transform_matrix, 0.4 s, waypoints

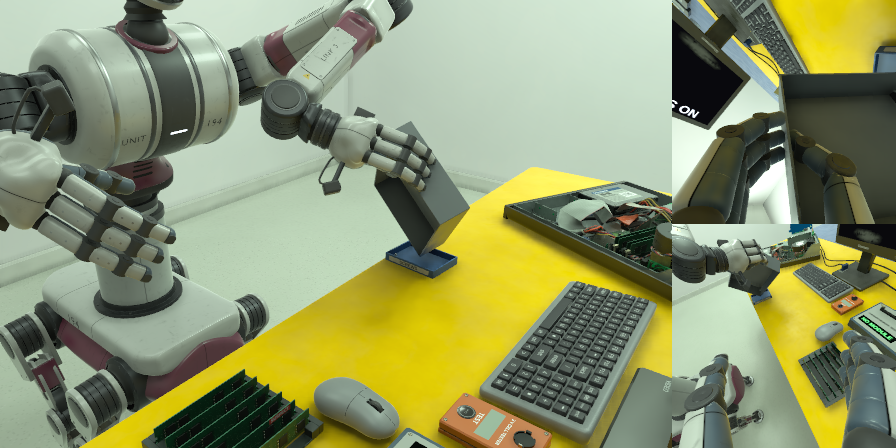R 580 -280 259, 24 79 -56, 91 -38 -15, 126, tips 0 -75 145, 23 74 147, 0 74 147, -23 74 147. L 672 151 216, 81 45 -38, -59 60 -54, 0, tips 0 10 144, 23 -7 146, 0 -5 145, -23 -3 144. Camera 1079 -550 480, -58 71 -40, 77 64 0
right matrix: 0.329 0.914 0.238 0.580 0.475 -0.378 0.794 -0.280 0.816 -0.148 -0.559 0.259; gripper: 0.126; thumb: 0.000 -0.075 0.145; index: 0.023 0.074 0.147; middle: 0.000 0.074 0.147; ring: -0.023 0.074 0.147
left matrix: 0.016 -0.591 0.807 0.672 -0.657 0.602 0.454 0.151 -0.754 -0.537 -0.379 0.216; gripper: 0.000; thumb: 0.000 0.010 0.144; index: 0.023 -0.007 0.146; middle: 0.000 -0.005 0.145; ring: -0.023 -0.003 0.144

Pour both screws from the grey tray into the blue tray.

right matrix: 0.328 0.914 0.239 0.580 0.475 -0.378 0.795 -0.280 0.816 -0.147 -0.558 0.260
left matrix: 0.029 -0.564 0.825 0.669 -0.628 0.632 0.454 0.145 -0.778 -0.531 -0.336 0.215; thumb: 0.000 -0.015 0.129; index: 0.023 0.009 0.138; middle: 0.000 0.007 0.139; ring: -0.023 0.008 0.138
